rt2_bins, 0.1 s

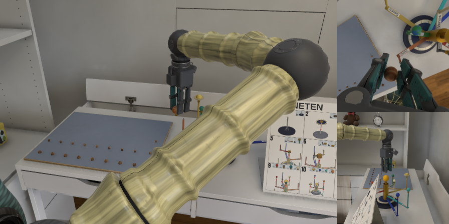R 770 -356 192, 0 0 -100, -77 -64 0, 29. Camera -195 -419 669, 88 10 -46, 11 -99 0

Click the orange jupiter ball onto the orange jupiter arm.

0 130 121 129 128 128 128 211
